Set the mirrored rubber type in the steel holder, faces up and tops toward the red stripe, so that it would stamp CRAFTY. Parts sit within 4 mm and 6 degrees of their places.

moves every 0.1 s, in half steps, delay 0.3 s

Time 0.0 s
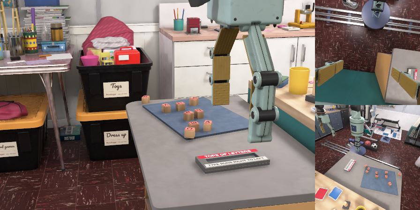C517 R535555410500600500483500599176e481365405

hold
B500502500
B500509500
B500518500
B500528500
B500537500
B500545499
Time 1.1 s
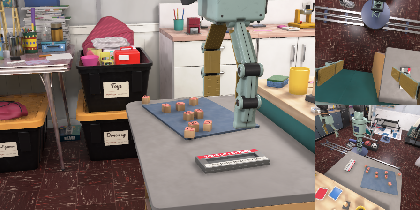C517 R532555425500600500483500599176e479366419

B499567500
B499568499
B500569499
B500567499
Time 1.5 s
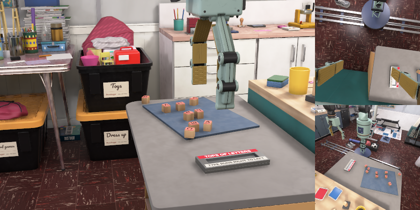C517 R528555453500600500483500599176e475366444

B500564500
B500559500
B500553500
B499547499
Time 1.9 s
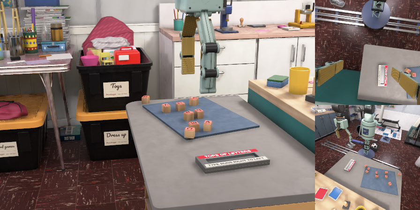C517 R523555480500600500484500599176e470366472

B499540499
B500532500
B501523500
B500514500
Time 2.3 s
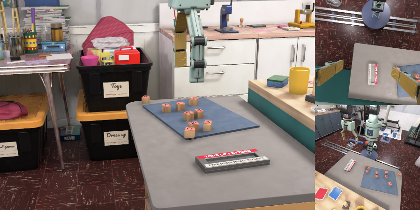C517 R519555501500600500484500599176e466365495

hold
hold
hold
hold
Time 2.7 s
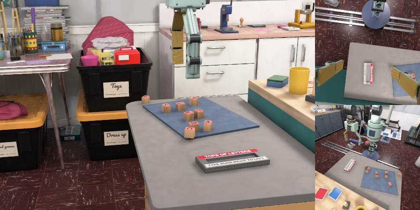C517 R518555510500600499484500599176e464365505

hold
hold
R502506506500500500460
R503512516500502500460
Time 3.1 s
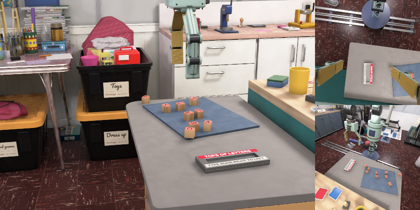C517 R518555510500600500484500599176e464366505

R506522540500506500460
R507528565500510500460
R511538595500514500460
R516546616500518500460
R518552630500520500460
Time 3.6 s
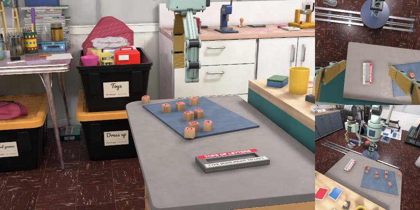C517 R518558513500600500486500599155e466367507

R516554633501520498460
R517558635503520497460
R519560634503520497460
R519562634504520499466
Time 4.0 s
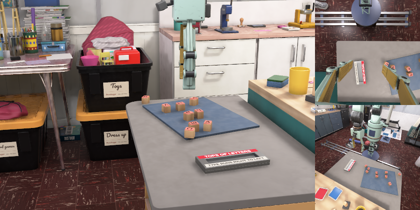C517 R521565532499600499496501600118e472376524

R517560635506520498500
R517560635505520496500
R517558635505520496500
R518554637505520496500
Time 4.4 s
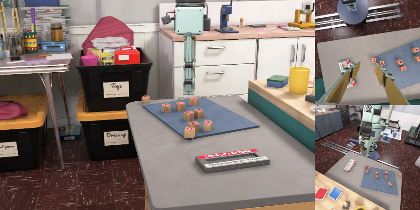C517 R525579563499600498513503599053e476389545

R519552634506520498500
R519550634506520498500
R519546634505520496500
R519540634505520496500
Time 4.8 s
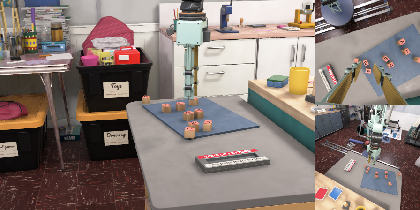C517 R528591591499600498528502596048e478404564

R519536634505520496500
R521532634505520496500
R519528634505520496500
R520524630505520496500
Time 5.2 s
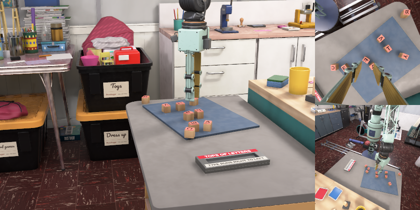C517 R531600619499600498542502591048e477420581

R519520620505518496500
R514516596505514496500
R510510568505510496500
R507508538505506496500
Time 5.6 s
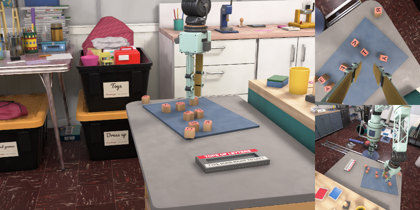C517 R535606646499600498555503584048e474437595

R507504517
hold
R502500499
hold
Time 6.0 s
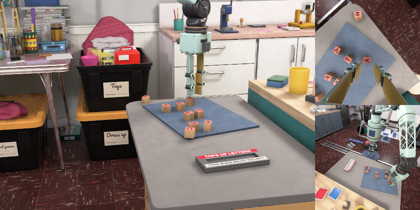C517 R536609661499600498561502579048e471447602

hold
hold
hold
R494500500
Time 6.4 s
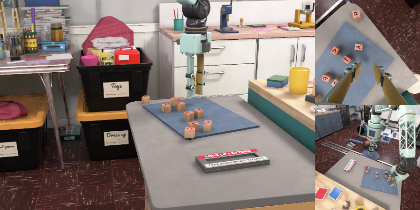C517 R537609662500600500561500579048e472447602

R484500501
R461502501
R439502499
R427502501
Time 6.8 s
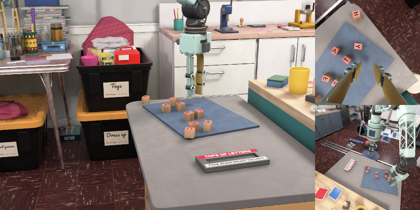C517 R536609662500600500561500579048e471447602

R429500500
R450500500
R471502500
R490512501
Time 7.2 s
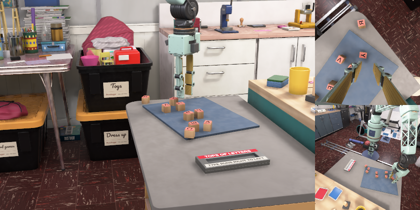C517 R524610662501600501561499579048e467440604

R498520501
R500526500
R500526500501500502478
R500518500
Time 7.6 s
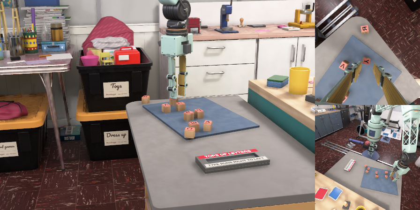C517 R518611662501600500561499579048e464437606

R502508499
R500502500
hold
hold
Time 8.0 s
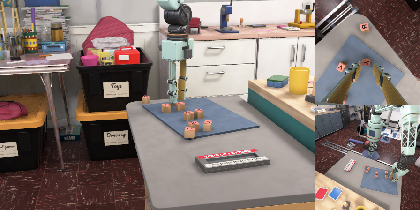C517 R518616662500600500561500579039e465441607

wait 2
R499492498
R501480496
R503462482500498500500
R506452465500494500500
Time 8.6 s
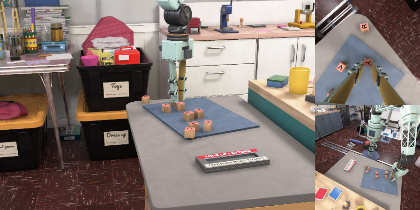C517 R518616662500600500561500579031e465441607

R510448435498488501500
R514452408499482502500
R520466384499478502500
R520482371497476503500
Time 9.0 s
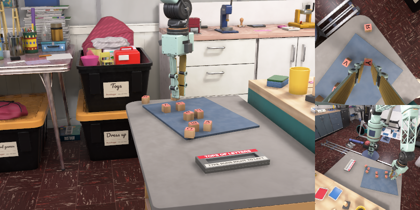C517 R519608657501600501559499581031e465434604

R522492368496476501500
R523498368496476501500
R522500368496476501500
R522500368496476501500
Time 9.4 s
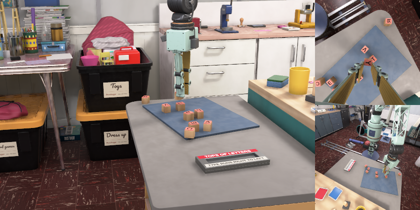C517 R523602633501600502545498589031e470421591

R522500368496476501500
R523502368496476501500
R523502368496476501500
R522500368496476501500
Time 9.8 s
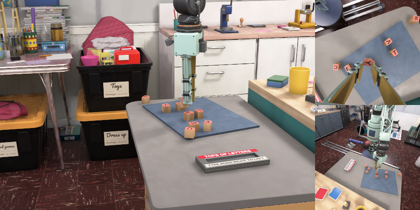C517 R528601606501600502529498596031e477414575

R522500368496476501500
R522500368496476499500
R521500367496476499500
R522502368496476499500
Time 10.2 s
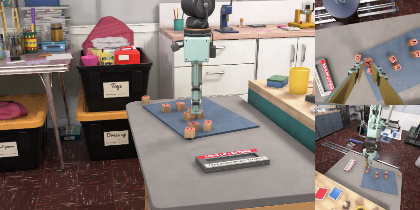C517 R533601578500600502511498599031e485411558

R522504368498476501500
R522506370498476501500
R521510373498476501500
R520516384496478499500
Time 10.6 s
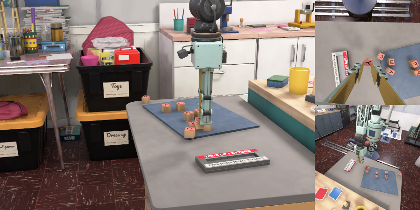C517 R536601555500600501496499600031e491409539

R516518406496484499500
R511518432496488499500
R506516463
R502512485
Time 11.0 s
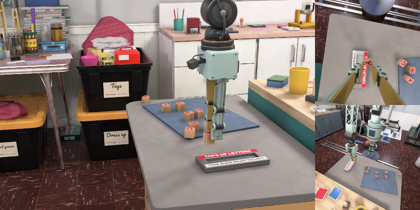C517 R541604526499600502477498597031e497410519

R501506498
hold
R501502502
hold
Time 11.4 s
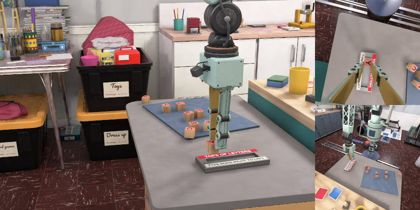C517 R542607519499600500473499596031e499412513

hold
hold
R500506500
R501512502
R501520502
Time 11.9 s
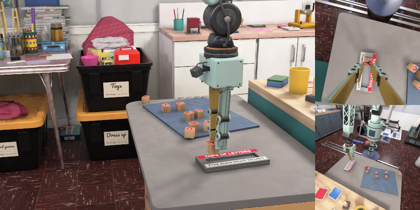C517 R542607519500600500473500596031e499413513

R500522500
R499524498
R498520499
R498516501
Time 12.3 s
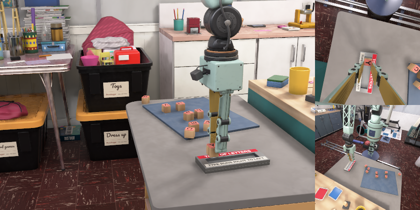C517 R543609519499600500473500596031e500415514

R500514500
R500514500
R498512501
R498508501
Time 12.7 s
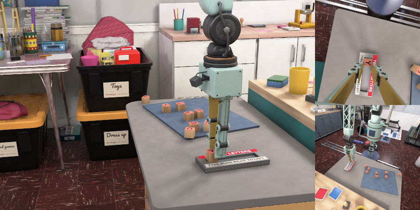C517 R542614519500600500473500596031e502418514

R498504499
hold
hold
hold
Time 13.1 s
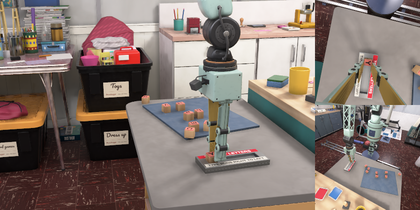C517 R542616519500600500473500596031e503420514

R500502500500498500510
R500502500500500500508
R500502500500500500500
hold
R500494500500500500509
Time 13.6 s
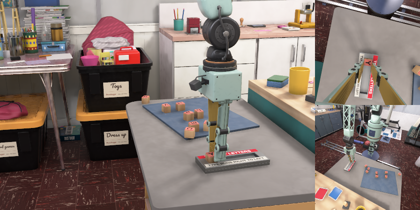C517 R542616519500600500473500596031e503420514

R500484500
R499470502
R499458504500498500500
R499450519500492500500
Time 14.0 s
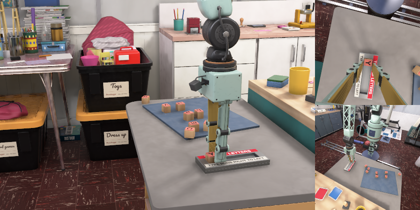C517 R542616519500600500473500596039e503420514

R495448539500484500500
R488460570500474500500
R481474599500464500500
R480488623499454502500
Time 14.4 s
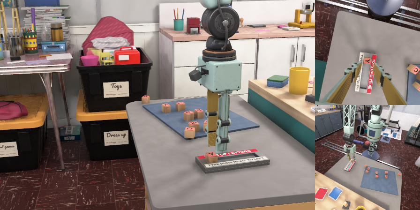C517 R542608520500600500471500596048e499413515

R480496635499448502500
R479500640501448502500
R474502639502448501500
R477500640502448499500
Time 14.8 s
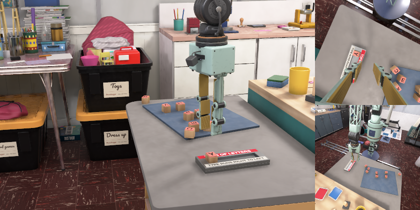C517 R538602539500600500448501586048e494408529

R477500640504446499500
R477500640504446501500
R478500638504448501500
R477502640502448501500
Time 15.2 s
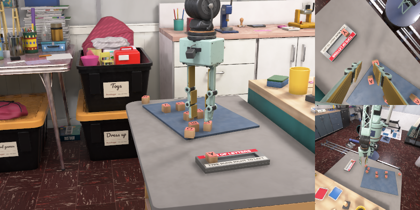C517 R534602565500600499423501564048e488410550

R477502640502448501500
R477502640504448501500
R476506638504448501500
R478514636504448499500
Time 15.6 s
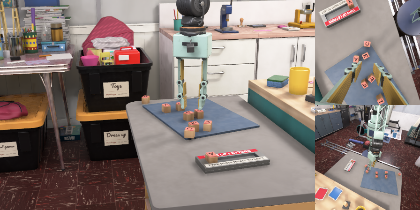C517 R528602597500600498403500525048e480413570

R478520632504450499500
R481524612504458501500
R488524585504470501500
R493522554506480498500
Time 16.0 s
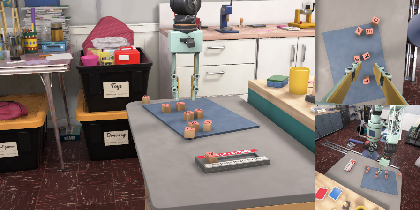C517 R524603626500600498401499487048e472420587

R497516526506490498500
R500510508
hold
hold
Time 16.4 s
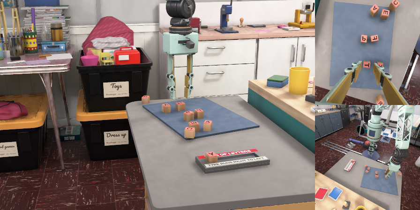C517 R520608645499600498407499463048e468429598

R499500498
hold
hold
hold
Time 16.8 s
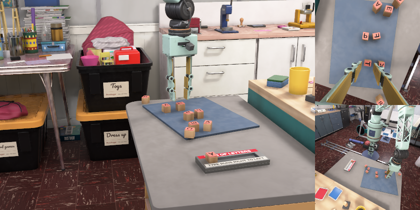C517 R520609646500600500407500462048e468430598

R502506499
R500514500
R500524500
R500528500
R500524500
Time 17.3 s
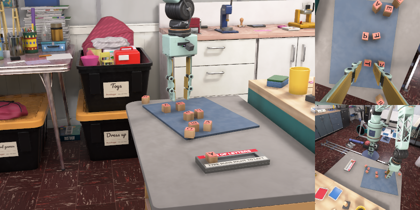C517 R520609646500600500407500463048e468430598

R500520500500500500478
R500512500
R500508500
hold
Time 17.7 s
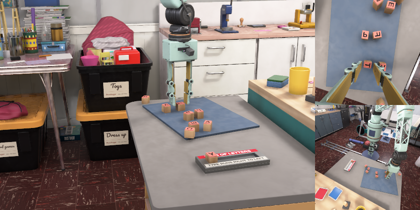C517 R520614646500600500407500463048e469434599

hold
hold
hold
R499490498
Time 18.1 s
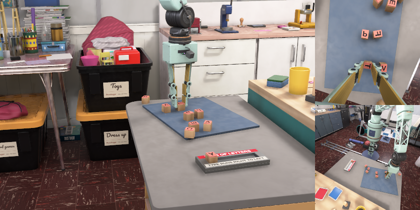C517 R520616646500600500407500463031e469436600

R501478496
R503462482500506500500
R508454464500514500500
R514450435501524502500
R519452411499534502500
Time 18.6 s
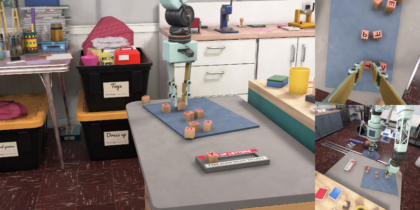C517 R520614646500600500407500463031e469434599

R523468389499542502500
R524482376499546502500
R525492372498548501500
R525498374496548501500
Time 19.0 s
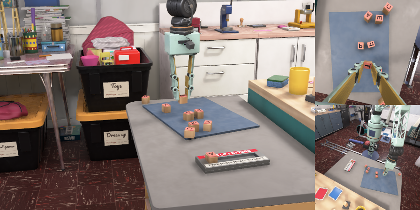C517 R523604634501600501402501478031e471422590

R525500374496550501500
R526502371496550501500
R526500371496548501500
R526498371496548501500
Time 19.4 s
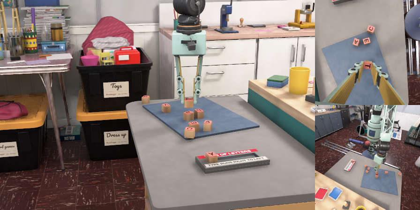C517 R528602608500600502401500512031e478415574

R527500373496548501500
R525502374498548501500
R525500374498548501500
R525500372496548501500
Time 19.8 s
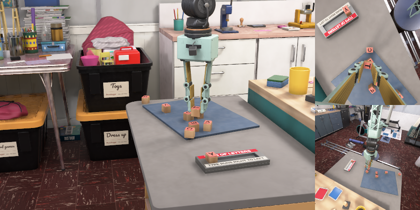C517 R533602581500600501411499546031e486411557

R526502371496548501500
R525506374496548499500
R524512378498546499500
R523516387498544499500
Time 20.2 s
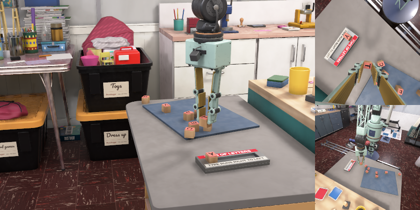C517 R538602558500600502429499571031e492410538

R519520409496534501500
R512518436496524499500
R508514464496514499500
R504510486
